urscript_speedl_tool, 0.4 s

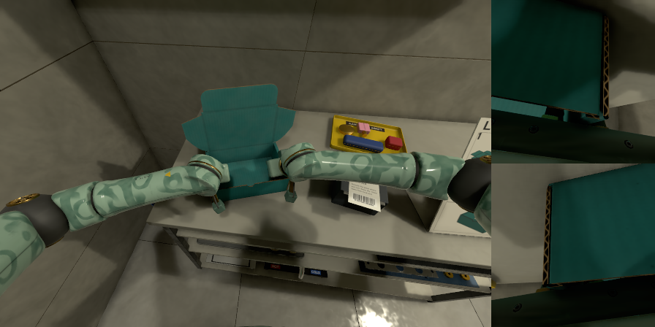R 112 489 400, -6 80 60, -98 7 -19, 18. L -110 487 362, -10 80 60, -98 0 -18, 18. Base. Head -2 50. Camera 514, 0 76 65, 100 0 0

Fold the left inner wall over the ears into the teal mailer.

speedl(in_tool([-0.059, 0.001, -0.073, -0.19, 0.08, 0.10]), a=5) # right
rq_move(185) # right
speedl(in_tool([-0.035, -0.003, -0.053, -0.02, 0.07, -0.03]), a=5) # left
rq_move(185) # left
set_base([0.001, 0.000, 0.005])
set_head([0.00, 0.00])
